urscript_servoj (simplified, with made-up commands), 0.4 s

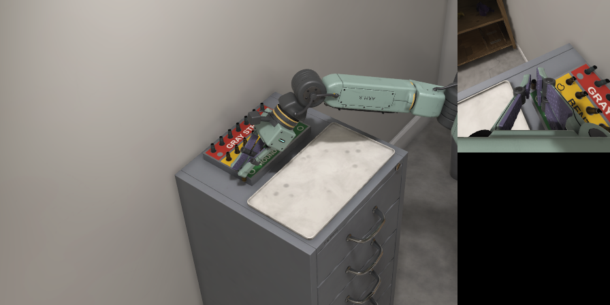R joints 55 75 -77 107 -89 63 -15, 793 121 838, 33 63 -70, 88 -47 -1, 10. Torso joints 579. Base. Camera -60 950 1998, 54 -50 -68, -74 -66 -10
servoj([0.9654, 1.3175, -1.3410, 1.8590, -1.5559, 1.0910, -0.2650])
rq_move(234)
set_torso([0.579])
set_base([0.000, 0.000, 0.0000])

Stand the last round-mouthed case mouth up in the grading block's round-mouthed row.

servoj([0.9218, 1.3486, -1.2818, 1.7448, -1.4161, 1.1873, -0.4769])
rq_move(255)
set_base([0.000, 0.000, 0.0001])
